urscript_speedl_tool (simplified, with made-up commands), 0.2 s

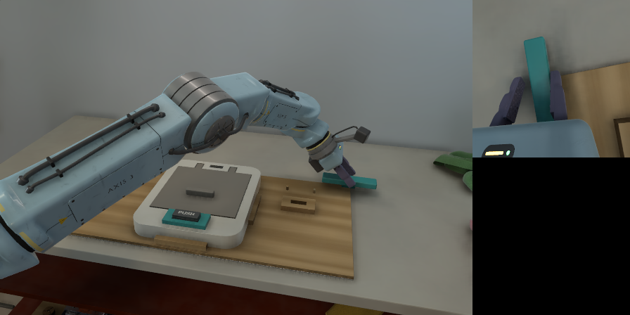R 257 472 796, 64 75 -17, -25 0 -97, 39. Base. Camera 507, 0 46 89, 100 -1 0

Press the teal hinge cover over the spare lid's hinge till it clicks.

speedl(in_tool([0.000, 0.000, 0.000, 0.00, 0.00, 0.00]), a=5)
rq_move(253)
set_base([0.000, 0.000, 0.00])
